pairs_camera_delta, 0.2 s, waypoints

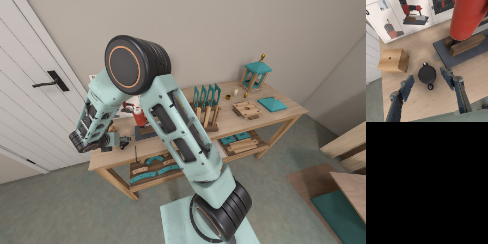R -353 103 690, -8 15 99, 99 -9 9, 82. Base. Camera 619, 0 -69 -72

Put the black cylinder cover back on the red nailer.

position x=-1 y=+7 z=+11 rotation rx=+0.0 ry=-0.2 rz=+0.0 | base forward=+0 left=+0 turn_left=+0.0
